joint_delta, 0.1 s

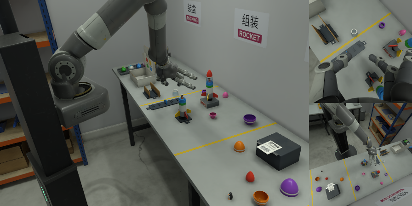R joints 31 48 42 121 50 -17 7, 641 123 152, 49 28 -83, 52 -85 2, 50, tips 0 -38 176, 30 124 157, 0 35 178, -30 124 157. Torso joints 870. Camera -237 -929 742, 51 73 -46, 78 -61 -10

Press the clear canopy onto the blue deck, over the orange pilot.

R449531456424454601416499t500501500i500499501m500499500r500500500
